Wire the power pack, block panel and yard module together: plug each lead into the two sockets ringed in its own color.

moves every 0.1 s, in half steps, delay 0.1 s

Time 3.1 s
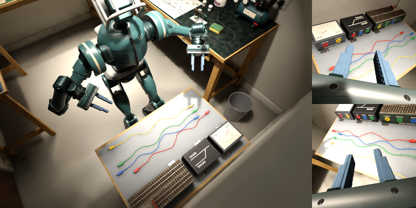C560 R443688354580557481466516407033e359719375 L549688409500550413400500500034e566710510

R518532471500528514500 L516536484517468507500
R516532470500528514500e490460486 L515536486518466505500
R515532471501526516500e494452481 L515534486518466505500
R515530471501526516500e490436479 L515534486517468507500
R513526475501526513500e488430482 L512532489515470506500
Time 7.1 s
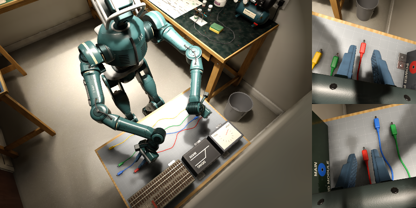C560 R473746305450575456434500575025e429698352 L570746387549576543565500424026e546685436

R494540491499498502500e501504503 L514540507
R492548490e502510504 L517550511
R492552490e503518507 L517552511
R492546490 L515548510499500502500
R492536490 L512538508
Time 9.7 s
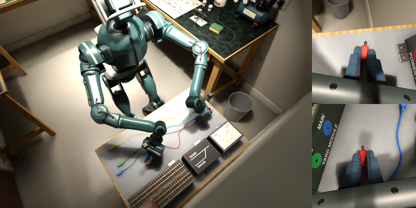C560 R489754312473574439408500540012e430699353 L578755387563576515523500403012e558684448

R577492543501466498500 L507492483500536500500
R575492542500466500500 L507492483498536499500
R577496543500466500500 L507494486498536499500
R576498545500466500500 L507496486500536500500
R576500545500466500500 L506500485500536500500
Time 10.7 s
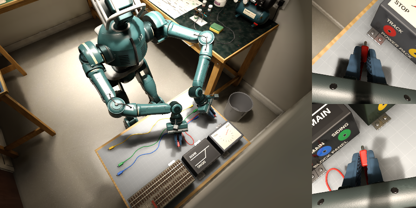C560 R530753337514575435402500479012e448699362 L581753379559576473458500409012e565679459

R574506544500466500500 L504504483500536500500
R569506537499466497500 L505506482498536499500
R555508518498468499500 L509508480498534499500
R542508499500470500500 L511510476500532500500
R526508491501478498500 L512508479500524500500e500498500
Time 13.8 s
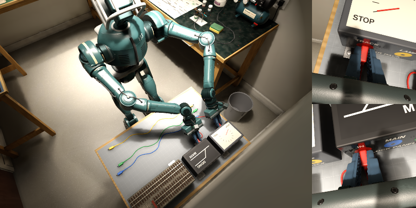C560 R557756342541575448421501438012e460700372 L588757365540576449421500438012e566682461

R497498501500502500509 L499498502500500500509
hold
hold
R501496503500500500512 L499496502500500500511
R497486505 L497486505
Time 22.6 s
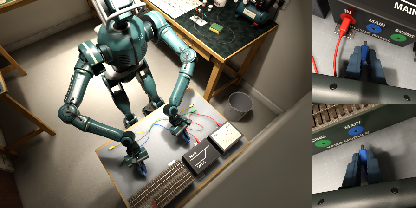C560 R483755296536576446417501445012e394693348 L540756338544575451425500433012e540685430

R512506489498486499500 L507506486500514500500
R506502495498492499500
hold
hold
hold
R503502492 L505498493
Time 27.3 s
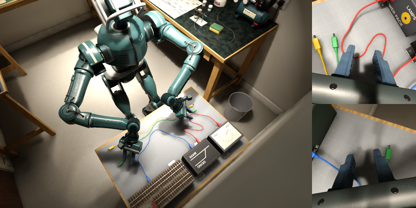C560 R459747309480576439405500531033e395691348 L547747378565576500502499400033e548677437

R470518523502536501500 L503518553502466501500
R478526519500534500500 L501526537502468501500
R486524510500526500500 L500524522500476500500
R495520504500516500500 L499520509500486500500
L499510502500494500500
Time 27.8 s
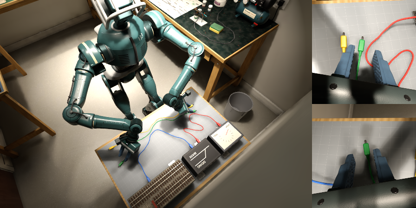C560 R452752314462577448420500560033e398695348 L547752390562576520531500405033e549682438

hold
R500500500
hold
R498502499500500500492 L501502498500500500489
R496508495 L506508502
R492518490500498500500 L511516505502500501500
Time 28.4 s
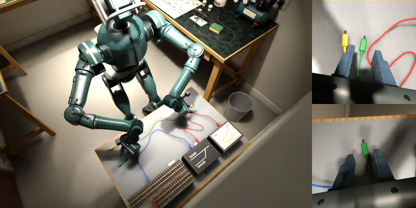C560 R451754314460577450422500562029e399696348 L547754390562576522534499406029e549683438

R487530484500496500500 L520528506
R484538481 L524534507
R484534484 L522532507
R489524488 L515524506
R494516491500498500500 L509514504
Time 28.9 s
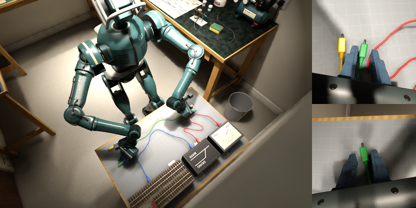C560 R448761310461577449421500561025e397698349 L552761392561576522534501406022e550686439

R496508495 L503508502
R498502499
hold
R502500501500500500475 L500500500500500500478
hold
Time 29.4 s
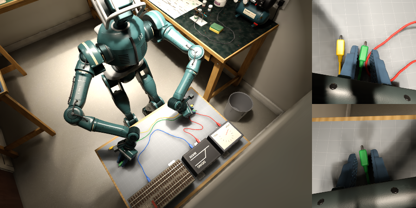C560 R447764309462577449420500560025e397699349 L553763393561576522534500406022e551688440

R500500500
hold
hold
hold
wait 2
R500490500500496500500 L500490500500504500500
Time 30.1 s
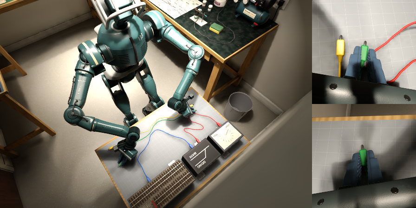C560 R447764309462577449420500560012e397699349 L553763393561576522534500406012e551688440

R502480501500490500500 L498480499500510500500
R509470501500480500500 L493472488500520500500
R520466499500472500500 L488468475500528500500
R536472498500466500500 L482474456500532500500
R549482495500464500500 L477482438500534500500
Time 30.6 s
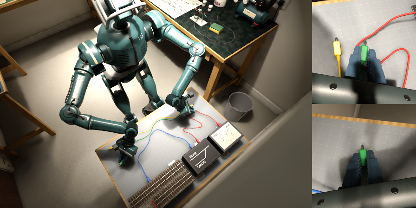C560 R452756309473577442409500542012e393695349 L551756387564576509514500401012e551682440

R555488494500464500500 L473488430500536500500
R558488494500464500500 L472488428498536499500
R558490496500462500500 L469488428498536499500
R557492495500462500500 L469490428500536500500
R557494495500464500500e512490496 L470494426500536500500
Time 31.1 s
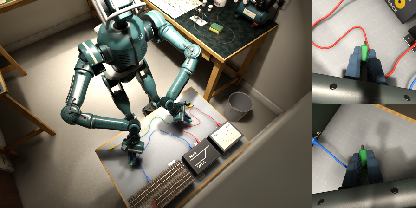C560 R468753308495577436400500508012e396694348 L543753367564576487480501402012e543681433

R558496496500464500500e515490496 L470496426500536500500e473494476
R559500499500464500500e514494497 L469500428500536500500
R557502498498464499500 L469502428497534501500
R558504496498464499500 L468506430497534501500
R560506497500462500500 L468504430500536500500
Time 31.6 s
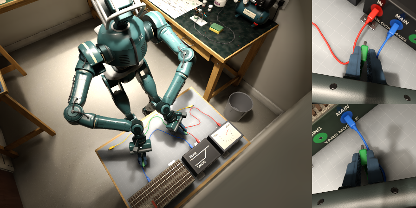C560 R482753307515576437403500477012e400692348 L535753349557576469452500412012e536682428

R556506497500464500500 L468504430500536500500
R552506495501466498500 L475506434500534500500
R546508490501466498500 L488508443498532499500
R536508483500470500500 L501512457497528501500
R522508486500478500500 L508510471499522502500
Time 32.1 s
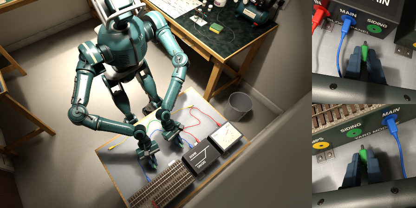C560 R496755306535577446416500446012e404693348 L529755332545576452426501432012e528686424

R512506489500488500500 L509506484500514500500
hold
R501500498500498500500
R500500500
hold
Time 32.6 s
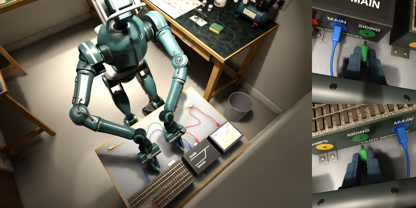C560 R499756304539577449421500439012e406694348 L530756329540576448421501439012e529688424

L501500498
R503500495 L505500493
R507498490 L509502487
R511498488 L512502486
R512500486 L510500485
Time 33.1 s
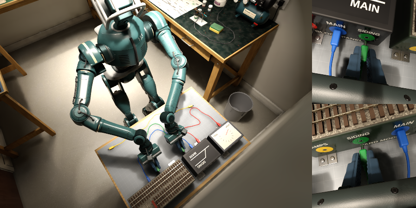C560 R500756302539577449421500439012e407694348 L532756327540576449421501439012e527689424

R511500483 L511500483
R511500483 L514500483
R515498479 L517500478
R516498477 L521500476
R512498482
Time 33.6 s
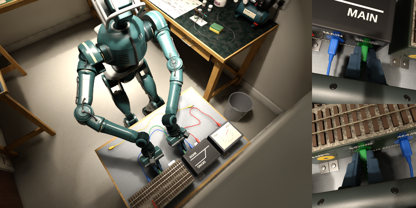C560 R502756299538578450421500439012e411694348 L534756324540577450421501439012e522692422

R511498483
R506500492e498492499 L508500491
R498500499 L501502498
R497500501 L500500500
L500500500
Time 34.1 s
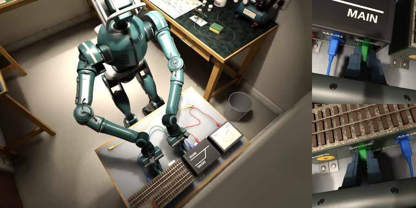C560 R502756299539577449421500439012e411693348 L534756324540576449421501439012e523692422

hold
hold
R500498500500500500510 L501500498500500500510
R500498500500500500509 L500500500500500500509
hold
hold
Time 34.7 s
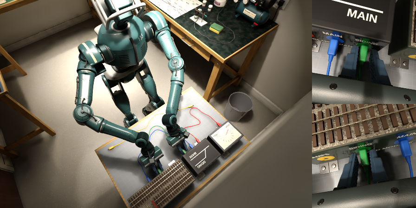C560 R502756299539577449421500439021e410693348 L534756324540576449421500439021e523692423

R498496503500504500512 L501496503500498500512
R494488505500508500500 L498488506500494500500
R489476509500514500500 L495476514500490500500
R480466515500524500500 L493466524500484500500
R469468520500530500500 L496468538499478502500
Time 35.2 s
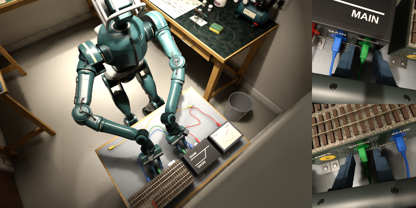C560 R499751301533577445414500448033e409691347 L533752327544576452426500433033e526687423

R457478524500534500500 L502478550499474502500
R450488524500536500500 L509488557502474501500
R447492524500536500500 L511494558502474501500
R446494526502534501500 L511494561500474500500
R446496529502534501500 L510494563500474500500e524476514
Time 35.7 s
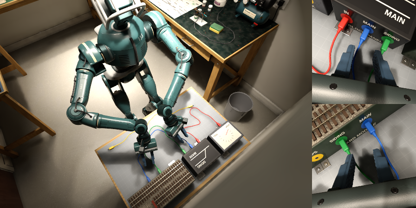C560 R487747307516577438403500476033e405690347 L535748340553576462442499418033e533682426

R445496528500536500500 L512494564502474501500
R445494528500536500500 L510496563502474501500
R445496528502536501500 L510496563502474501500
R446496529502536501500 L510496563502474501500
R446498529500536500500e493496500 L511498561502474501500
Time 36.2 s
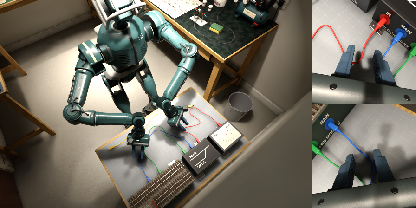C560 R472746315494577436400500510033e400690347 L538746358560576476464499407033e540676431

R446500529500536500500 L510500560500474500500
R446502529502536501500 L509502562500474500500
R445506530502536501500 L509506564502474501500
R445506530502534501500 L509508564502472501500
R445506530500534500500 L509506562502472501500
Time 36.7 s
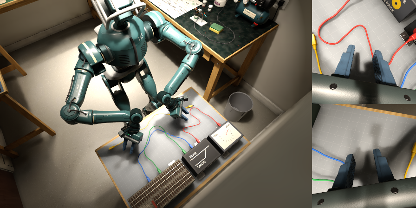C560 R457746323473577442410500543033e397691348 L540747376564577492488499401033e546675435

R447506532500536500500e490490500 L509506562500474500500
R447506532502536501500e494474498 L509506564500474500500
R448506530502536501500e486482500 L510506563502474501500
R451508529501536498500e484492501 L508508559502474501500e518502517
R458514527501536498500e490492500 L505514549500474500500e512504511
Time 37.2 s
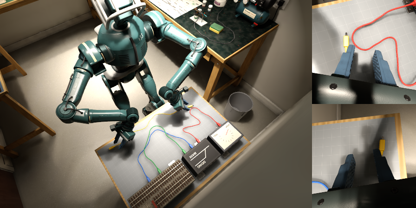C560 R442748331455577455429500570033e393689348 L543748393563577508513499401033e552676441

R469520520500534500500e500498500 L504522537500476500500
R482524512502528501500 L503524521502480501500
R494520505502520501500 L502520508502486501500
R499514502500510500500 L499512502500492500500
hold
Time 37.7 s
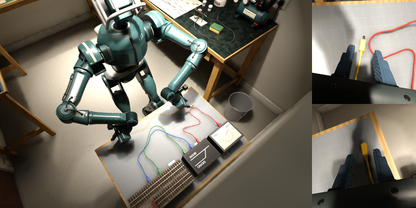C560 R436753335445577468449500586033e393689348 L544753400561577519531500405033e553679442

R502500501500500500500
hold
hold
R495510497500498500492 L504508501500500500489
R488520492 L511518502
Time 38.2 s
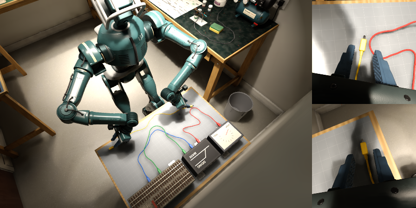C560 R436753335445577468449500586032e393690348 L544754400561577520531499405033e553680442

R482530488500496500500 L519528508502500501500
R477538487 L523534509
R479534488498498499500 L520532506
R487526491 L514524505
R492516494 L509514504
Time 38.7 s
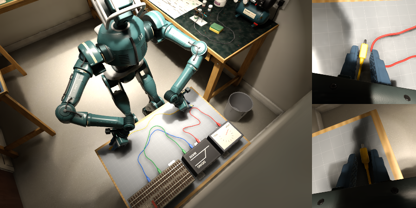C560 R431762332446578467447500585025e390692349 L548761402560577520532500405022e555684444

R495508497 L506508502
R498504499
hold
hold
R500500500500500500475 L500500500500500500478
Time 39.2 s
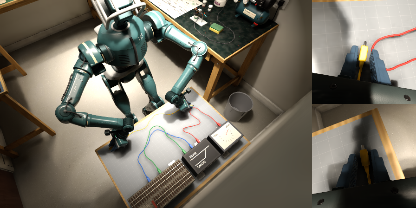C560 R430764331447578467447500585025e389693349 L549763402560577520532500405022e555685444

hold
hold
hold
hold
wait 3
R499490502500494500500 L499492502500504500500
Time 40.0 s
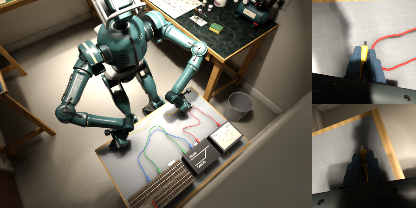C560 R430764331447578467447500585012e389693349 L549763402560577520532500405012e555685444

R502482501500488500500 L497484501500508500500
R510472500500478500500 L501474496500516500500
R522466496500470500500 L505470489500522500500
R540472491500464500500 L509476480500526500500
R558482486502462501500 L516482470500528500500
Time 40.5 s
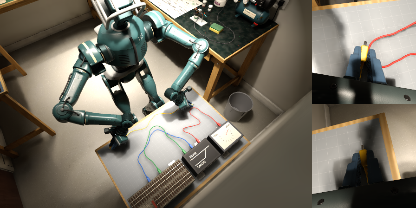C560 R433758331453578458435501576012e387690349 L550758401562577513521500402012e557681446

R571490485502462501500e540490491 L519488465500528500500
R575492483500462500500e544488492 L519490462498528499500
R576490484498462499500 L518492464498528499500
R576490484499462497500 L518492464500528500500
R576492484501462498500 L519490462500528500500
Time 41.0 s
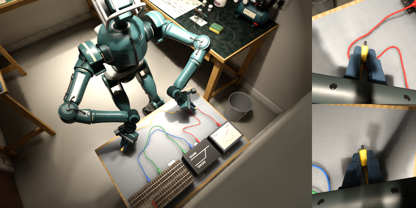C560 R451754327470578445412500547012e396687347 L554755392564577496494500400012e558677448

R575492486500462500500 L519492462500528500500
R575494486500464500500 L518494464500528500500
R575496486498462499500 L518496464500528500500e504488508
R575500486498462499500 L517500461498528499500
R577502487500462500500 L517502461498528499500
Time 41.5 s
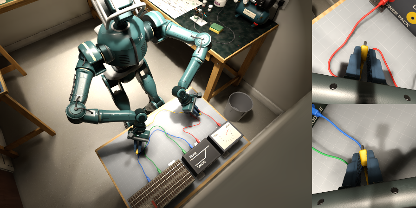C560 R472753323492578438401500513012e405686347 L559753381560577480467501405012e559675450

R577504487500462500500 L518504464500528500500
R578504488501462498500e535494502 L518502464500528500500
R578504488501462498500 L516502462500528500500
R576502489500462500500 L516504462500528500500
R573504489498462499500 L516504462500528500500
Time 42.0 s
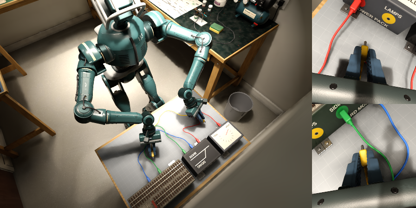C560 R494754320514578439403500477012e415686347 L564754371553577465443501418012e560675451

R568504486498464499500 L517504465500528500500
R556506482500464500500 L515508467497526501500
R541510482500466500500 L516510470497524501500e499506497
R526508484501474498500 L513508477500520500500
R511504488501484498500 L509504484500512500500
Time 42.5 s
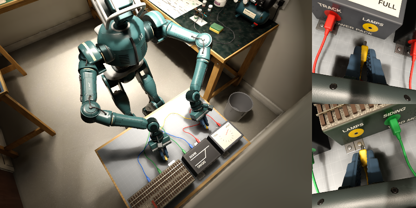C560 R511756316534578447416499445012e421687348 L569756361542577452424500434012e561677452

R505502493 L503502492500506500500
hold
hold
hold
R502498494 L506500495
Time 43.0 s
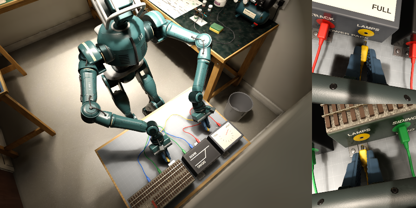C560 R513757315538578450421500439012e420688348 L570756359539577450421500439012e560677451

R505498486 L512500489
R509500484 L513500487
R510500485 L512500486
R511500483 L513500485
R512500482 L513500485
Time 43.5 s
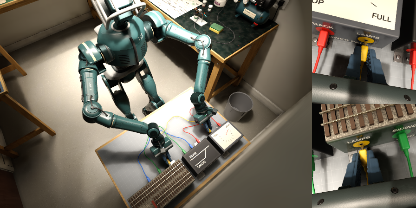C560 R514756312538578450420500439012e422688349 L572756356539577450421500439012e559679450

R515498479 L517500478
R517496475 L517500478
L515500481
R511498483495500497500 L513500485
R504498491 L506500492
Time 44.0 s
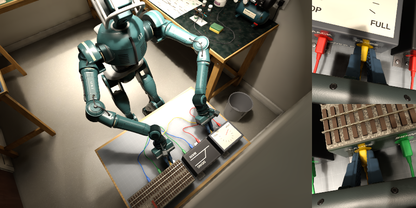C560 R516757310537579452421500439012e426689350 L574756354538578451421501439012e558680448

R498498499 L500502500
R497498501 L499500502
L499500502
hold
hold
hold
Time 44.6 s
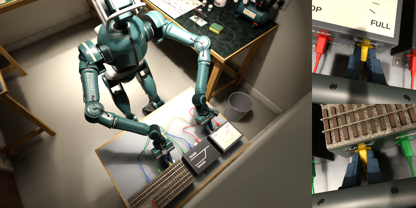C560 R516757310538578450421500439012e424689349 L574756354539577450421500439012e559679449

hold
L498500503
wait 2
R497496501500500500510 L498500503502500501510
R497496501500500500509
hold
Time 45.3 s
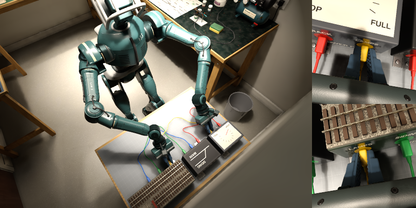C560 R516756310538578450421500439017e424689349 L574756355539577450420500439017e559679449

L500500500
R501498503500500500512 L499496502500498500511
R498490506e494486498 L497488505
R489474509 L495472511e507474515
R479458510 L493458522e511460522
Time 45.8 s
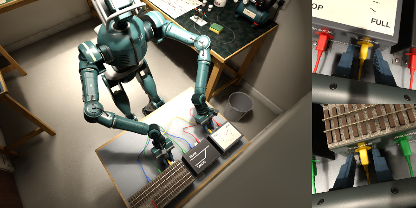C560 R515755311539578450421500439033e422686349 L573755356539577450421500439033e560677450

R462450506 L497450532
R442450497 L506452545
R426450484 L514452553
R418452478 L521454558
R414456477 L524456560
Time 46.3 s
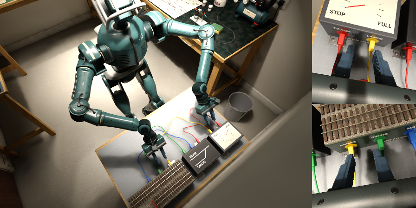C560 R502742310539578450421500439033e408679347 L574742365539577450421500439033e564668460

R412456476 L523456559e517466567
R412456476 L523456559
R417458477 L521456558500500500500
R430464481e440488517 L518464548
R453474487e462488513 L512476532
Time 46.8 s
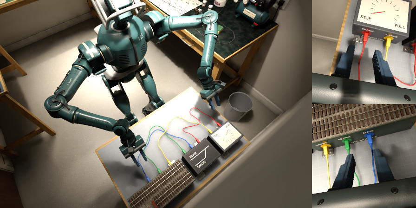C560 R479730303539578450421500439033e385675350 L580730382539577450421500439033e569661479

R474488492 L508488517
hold
hold
hold
R500500500
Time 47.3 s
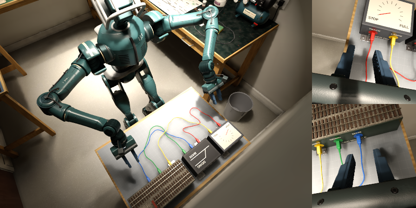C560 R472726301538578450421500439033e379674352 L582726387539577450421500439033e570660485

hold
L504500498
hold
hold
hold
hold
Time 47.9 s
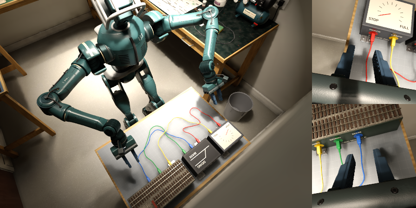C560 R472726301538578450421500439033e379674352 L582726386539577450421500439033e570660485

hold
hold
hold
hold
hold
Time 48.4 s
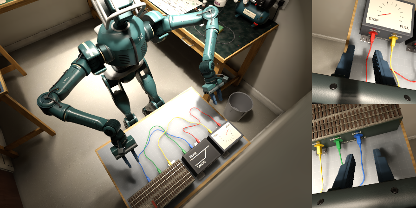C560 R472726301538578450421500439033e379674352 L582726386539577450421500439033e570660485

done
